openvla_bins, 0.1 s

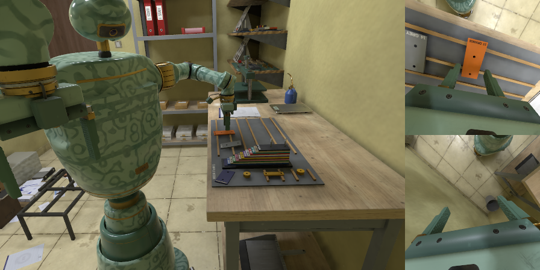R -223 51 362, 5 92 40, 56 -35 75, 110. L 116 -46 1123, 4 91 41, -4 -40 91, 54. Base. Camera 463, -5 -92 -40

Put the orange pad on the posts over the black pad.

128 128 128 128 128 128 255 128 134 131 128 128 128 125 128 128 128
